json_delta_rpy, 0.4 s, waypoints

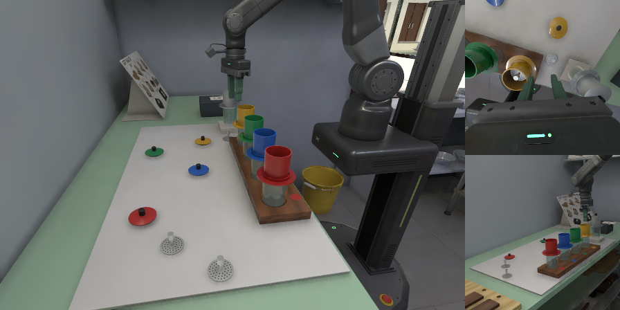R 466 -143 184, 0 1 -100, 39 -92 -1, 34. Base. Camera 620 716 409, -15 -87 -46, -99 16 1

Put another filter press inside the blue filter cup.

{"arm": {"position": {"x": 15.5, "y": -33.8, "z": -74.1}, "rotation": {"roll": 0.0, "pitch": -0.1, "yaw": 21.2}}}
